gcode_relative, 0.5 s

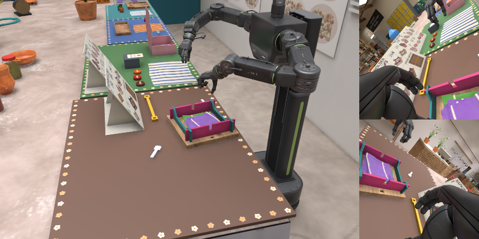R 472 -191 229, 10 14 -98, 56 81 17, 50, tips 12 8 104, 20 71 105, 5 71 105, -9 33 55, -18 33 50. L 471 193 229, 10 -15 -98, -57 80 -18, 50, tips 13 -8 104, 20 -70 105, 5 -71 105, -8 -33 56, -18 -33 50. Base. Camera 872 1422 851, -18 -83 -52, -97 23 -2

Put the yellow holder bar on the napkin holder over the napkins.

T1 G91 G1 X65.1 Y26.0 Z-36.6 A-1.7 B2.7 C-15.0 S39.6
T1 M100 (thumb) 0.0 8.3 -0.4
T1 M100 (index) -0.5 -5.9 0.0
T1 M100 (middle) 0.0 -5.3 0.0
T2 G91 G1 X0.1 Y-1.1 Z-0.4 A0.0 B0.0 C0.0 S49.7
